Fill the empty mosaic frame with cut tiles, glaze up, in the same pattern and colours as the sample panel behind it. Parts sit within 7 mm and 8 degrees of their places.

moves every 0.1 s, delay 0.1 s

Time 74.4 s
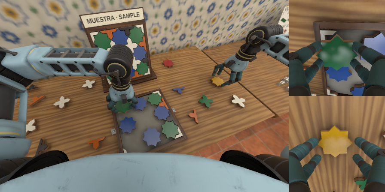C558 R609602336500600500526500404062t519460631i519539631m481539631r481461631e622546260 L477597293485599495593516532050t519533631i519467631m481467631r481533631e409546291 E500557

hold
hold
R498498499 L498500499
R497498499
L498500499
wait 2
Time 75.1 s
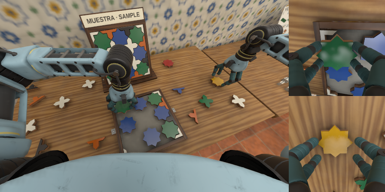C558 R608602336500600500526500404062t519460631i519539631m481539631r481461631e622546260 L477598293485599495593516532050t519533631i519467631m481467631r481533631e409546291 E500557

R500506501 L499506499
R501512502 L499511500500500501500
R501515503 L498515500
R500514502 L499514500
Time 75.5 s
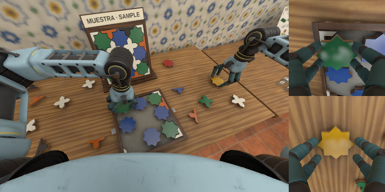C558 R609604337500600500526500404062t519460631i519539631m481539631r481461631e622546261 L477600293485599495593516532050t519533631i519467631m481467631r481533631e409546291 E500557

R499511501 L499510499
R499507500 L499507499
hold
hold
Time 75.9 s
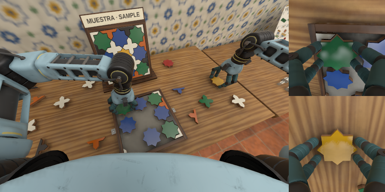C558 R609608337500600500526500404062t519460631i519539631m481539631r481461631e621547262 L477603293484599495593517532050t519533631i519467631m481467631r481533631e409548292 E500557

L499500499
Rt500505500i500495500m500495500r500505500 Lt500494500i500510499m500510499r500490499
Lt500498500i500503500m500503500r500497500
Rt500505500i500495500m500495500r500505500 Lt500501500i500499500m500499500r500501500
Rt500505500i500495500m500495500r500505500 Lt500503500i500497500m500497500r500503500
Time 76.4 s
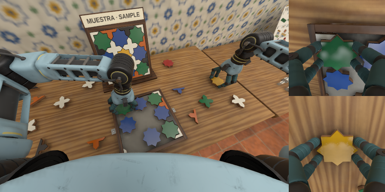C558 R609608337500600500526500404056t519464631i519536631m481536631r481464631e621547262 L477604293484599495593517532051t519534631i519466631m481467631r481534631e409548291 E500557

Rt500505500i500495500m500495500r500505500 Lt500504500i500496500m500496500r500504500
Rt500502500i500496500m500496500r500504500 Li500497500m500497500
Rt500505499i500491499m500491499r500508499 Lr500502500
Rt500508498i500486497m500486497r500513497
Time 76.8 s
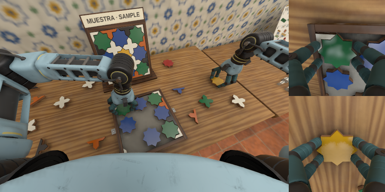C558 R609608337500600500526500404051t519466631i519534631m481534631r481466631e621547262 L477604293484599495593517532059t519538631i519463631m481463631r481538631e409548292 E500557

R499498499t500509498i500486497m500486497r500514497 L499499499
R499491499 L499492499
R498483498t500508499 L497485499t500494500i500506500m500506500r500494500
R491472494 L486480501500504499500t500488500i500512500m500512500r500488500
R481466489500499500500 L471480502500507499500t500488500i500512500m500512500r500488500
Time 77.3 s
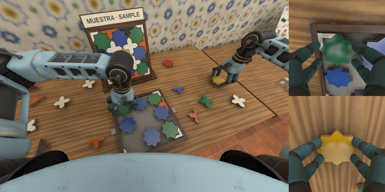C558 R609605337500600500526500404050t519467631i519533631m481533631r481467631e621547261 L477601293484599495593516532054t519535631i519465631m481465631r481535631e409548291 E500557

R465469481 L454484505500511498500t500488500i500512500m500512500r500488500
R451477474 L442490505500514498500t500495500i500505500m500505500r500494500
R442487468500499500500 L435495506500515498500t500496499i500507498m500507498r500493498
R438493466500498500500 L432498506501516498500t500496500i500505500m500505500r500495500
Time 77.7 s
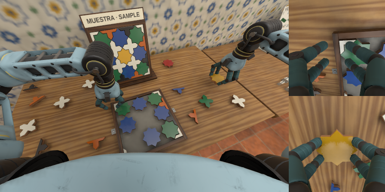C558 R598597331500600500527500404050t519467631i519533631m481533631r481467631e622545259 L463596295486599497597514520029t519522631i519477631m481477631r481523631e398546283 E500557

R437497465 L432500507501516498500t500499500i500502500m500502500r500498500
R437499465e497495505 L432500507501516498500t500496499i500506499m500506499r500494499
R436500464e494492510 L431500507500516498500t500499500i500501500m500501500r500499500
R436500464499499501500 L431500507500516498500t500496499i500506498m500506498r500495498
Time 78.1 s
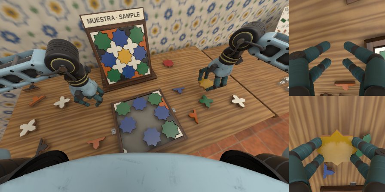C558 R578595321501600501529501404050t519467631i519533631m481533631r481467631e623545258 L442596298490599500599510503020t519519630i519482630m481482630r481518630e382549264 E500557

R436500464 L431500507500516499500t500500501i500501500m500501500r500499500
R437500465 L431500507500516499500t500497500i500505499m500506499r500494499
R437500465499499501500 L431500507500515499500t500500501i500500501m500500501r500500501
R437500465e475486532 L431500508500515498500t500501500i500497501m500497501r500503501
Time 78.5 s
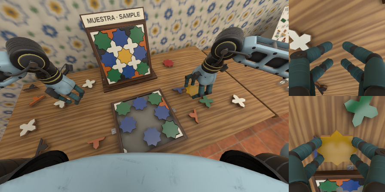C558 R558595311501600501529500404050t519467631i519533631m481533631r481467631e620542264 L420596301492600501599508485015t519516631i519485630m481486630r481514630e375551245 E500557

R436500464500498501500e469484535 L431500507500516498500
R436500464e464483537 L431500507499516498500t500501500
R437500464e458484538 L432500507499516498500
R437500464499499501500e452484538 L432500508499516498500
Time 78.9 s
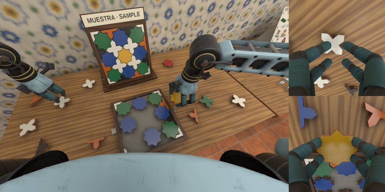C558 R537595300501600501531501405050t519467631i519533631m481533631r481467631e611537274 L398596304496600502595504469019t519518631i519482631m481483631r481518631e374551233 E500557

R437500464 L432500508500516499500
R437500465499499501500 L433501507500516499500
R441502466 L437505507499515499500
R446505469499499501500 L444510506499513499500
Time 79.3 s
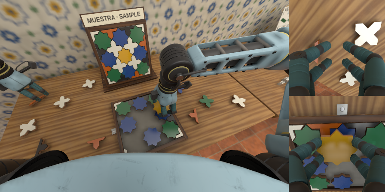C558 R518595289501600501532500405050t519467631i519533631m481533631r481467631e595531286 L377596306499600501588502453020t519518631i519482631m481483631r481518631e374551230 E500557

R457509475 L458515505499511500500
R469511481500499501500 L472517503500509500500
R482508488 L486514501
hold
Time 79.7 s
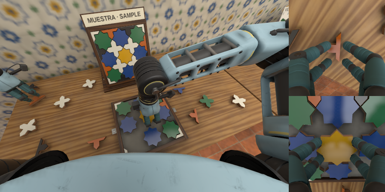C558 R504598282501600500533500406050t519467631i519533631m481533631r481467631e580530293 L364601308501600500582500442020t519518631i519482631m481482631r481518631e374551232 E500557

hold
hold
R500500499
hold
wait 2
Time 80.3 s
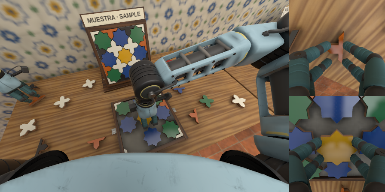C558 R503599281500600500533500406050t519467631i519533631m481533631r481467631e577530294 L363602308500600501581500441020t519518631i519482631m481482631r481518631e374551232 E500557

R502500499 L502498500
hold
hold
R502500499
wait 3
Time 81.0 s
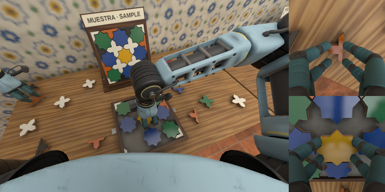C558 R503599281500600500533500406050t519467631i519533631m481533631r481467631e577530294 L363602308500600501581500441020t519518631i519482631m481482631r481518631e374551232 E500557

R501505499 L503505496
R501511499 L505511494
R501514499 L505514494
R500513500 L504513495
R500510500 L502510496
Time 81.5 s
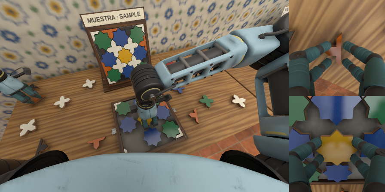C558 R503602281501600500533500406050t519467631i519533631m481533631r481467631e577531295 L364605307500600501581500441020t519518631i519482631m481482631r481518631e374551231 E500557

R501507500t500506499i500490498m500490498r500510498 L501506498t500496500i500504500m500504500r500496500
R501504499t500502500i500497500m500497500r500503500 L501503499
Rt500499500i500501500m500501500r500499500 L501501499t500495500m500504500
Rt500497500i500503500m500503500r500497500 Lt500495500i500504500m500504500r500496500
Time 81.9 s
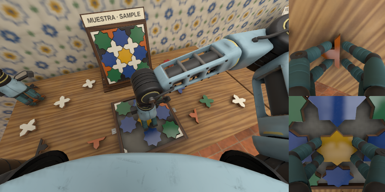C558 R503605281501600500533500406051t519467631i519534631m481534631r481467631e576533295 L364607307500600501581500441015t519515631i519484631m481485631r481516631e374552230 E500557

Rt500496500i500504500m500504500r500496500 Lt500495500i500504500m500504500r500496500
Ri500503500m500503500r500497500 Lt500495500i500504500m500504500
Lt500501500i500499500m500504500r500499500
Lt500497498i500504498m500504498r500496498
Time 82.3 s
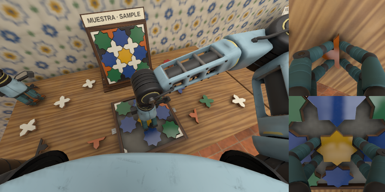C558 R503605281500600500533500406058t519463631i519537631m481537631r481463631e576533295 L364608307500600501581500441007t519511631i519487631m481488631r481512631e374552230 E500557

Lt500494497i500509496m500508496r500492497
Lt500491496i500513494m500512494r500488494
R501498499 L501498499i500513495r500488495
R501492499 L501491499
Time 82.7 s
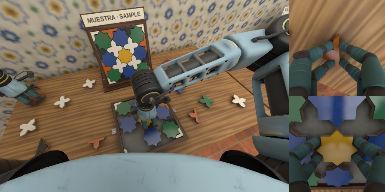C558 R503605281500600500533500406059t519462631i519538631m481538631r481463631e576533295 L364608307500600501581500441006t519510630i519488630m481490630r481511630e374552230 E500557

R503484499t500498500i500502500m500502500r500498500 L503482499500498500500
R514477502500498500500 L511472499500490500500i500512495
R528475505500495500500 L522467499500480500500
R545480509500492500500 L540470499500470500500e500502502
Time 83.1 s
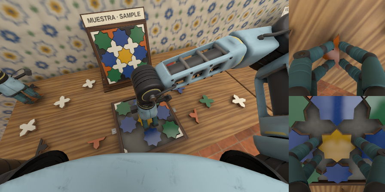C558 R504601281500600501533500406062t519461631i519539631m481539631r481462631e578531294 L365604307500600501583500444005t519510630i519488630m481490630r481511630e374551230 E500557

R558487512500491500500e562504473 L555478498499464500500
R566494514500490500500e567509465 L565488497499461500500
R569497516500490500500 L569494498500459500500
R569499518500489499500 L571498497500458500500
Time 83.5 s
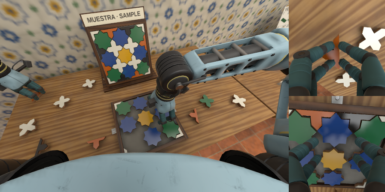C558 R520595285500600501542501409063t519460631i519539631m481539631r481461631e596532286 L380596307500600500597500476005t519510630i519488630m481490630r481511630e374551231 E500557

R569500519500489499500 L572499497500458499500
R569500518500489499500 L572500497500458499500
R570501516500490499500 L572500498500458499500
R572501513500490499500 L572500498500458499500
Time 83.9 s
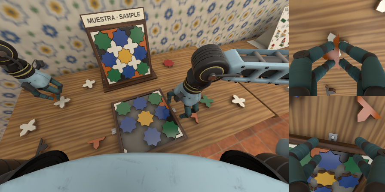C558 R541595291499600500552501415063t519460631i519539631m481539631r481461631e615539270 L402596306499600501598501522005t519510630i519488630m481490630r481511630e374551236 E500557

R572501511500490499500 L572500497500459499500
R573500510500490498500 L572500497500459499500
R572500510500489498500 L572499497500458499500
R572500510500489498500e509513467 L572499498500458499500e519488553
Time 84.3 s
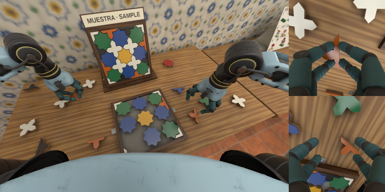C558 R563596295499600500561501421063t519460631i519539631m481539631r481461631e626546251 L424596306499600500578500563005t519510630i519488630m481490630r481511630e376552248 E500557

R572500509500489499500e507515457 L571499498500458499500e524484555
R573500508500490499500e504513461 L570499498500458499500
R573500508501490499500e502512466 L570500497500458499500
R572500509501490499500e500510475 L571500497500458499500
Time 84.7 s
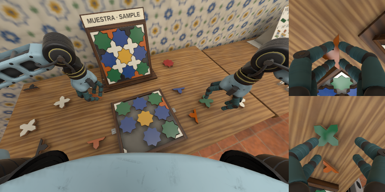C558 R586595299499600500570500429063t519460631i519539631m481539631r481461631e629551236 L447595305499600500542500591005t519510630i519488630m481490630r481511630e383548266 E500557

R571501509500490499500e500508483 L570500497500458499500
R566505509500490499500e499506489 L567501498500460499500
R559510509500491499500 L560503498500464499500
R545516507500492498500 L548507498500470499500
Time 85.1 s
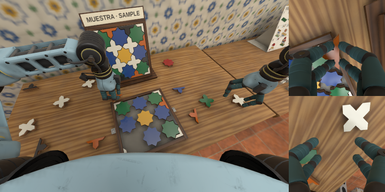C558 R608595302499600500578501437063t519460631i519539631m481539631r481461631e629553229 L469595305499600500497500600005t519510630i519488630m481490630r481511630e397545283 E500557

R531518504501494498500 L535510498500477499500
R516514502 L521508499501485499500
R507508500
hold
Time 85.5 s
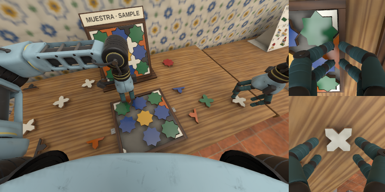C558 R620600304499600500582500443063t519460631i519539631m481539631r481461631e628554228 L483597304499600500469500595005t519510630i519488630m481490630r481511630e407544290 E500557

hold
L499500499
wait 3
R498498500 L497500499
hold
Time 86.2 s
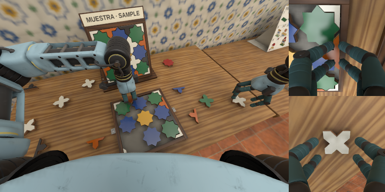C558 R621601304500600500582500443063t519460631i519539631m481539631r481461631e629554228 L484598304500600501467499594005t519510630i519488630m481490630r481511630e408544291 E500557

hold
R498499499
L499500499
hold
R499499499
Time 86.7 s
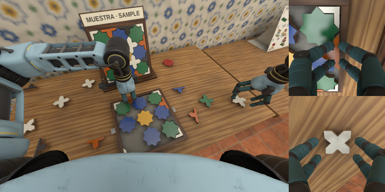C558 R621601304500600500582500443063t519460631i519539631m481539631r481461631e629554228 L483598304500600501467499594005t519510630i519488630m481490630r481511630e408544291 E500557

R500501499 L499501499500501500500
R501506500 L498504499500502500500
R501512501 L498507499
R501514501 L497509499500502500500
R500512501 L498508499
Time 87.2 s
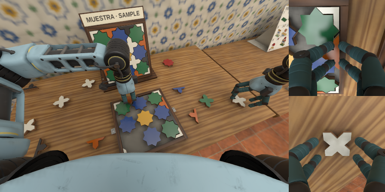C558 R621603304500600500582500443063t519460631i519539631m481539631r481461631e629554228 L483599304500600500468500595005t519510630i519488630m481490630r481511630e408545291 E500557

R500509500500500500500 L498506499
R500505499 L499503499
hold
hold
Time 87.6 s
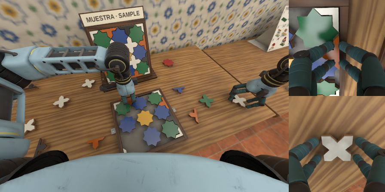C558 R621607305500600500582500443063t519460631i519539631m481539631r481461631e629554228 L483601304500600500469500595005t519510630i519488630m481490630r481511630e407546290 E500557

hold
Rt500505500i500495500m500495500r500505500 Lt500496498i500507497m500507497r500493497
Lt500499500i500501500m500501500r500499500
Rt500505500i500495500m500495500r500505500 Lt500502500i500498500m500498500r500502500
Rt500505500i500495500m500495500r500505500 Lt500504500i500496500m500496500r500504500
